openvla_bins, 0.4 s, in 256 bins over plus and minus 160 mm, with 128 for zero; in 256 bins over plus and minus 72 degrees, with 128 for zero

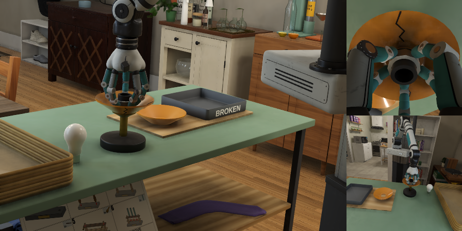R -136 -41 1611, -6 96 28, -62 -26 74, 46, tips 0 -31 146, 30 -9 146, 18 25 146, -18 25 146, -30 -10 146. Camera 554, 7 -96 -28

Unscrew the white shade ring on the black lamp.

128 128 128 133 52 107 50 128 128 128 128 128 128 128 128 128 128 128 128 128 128 128
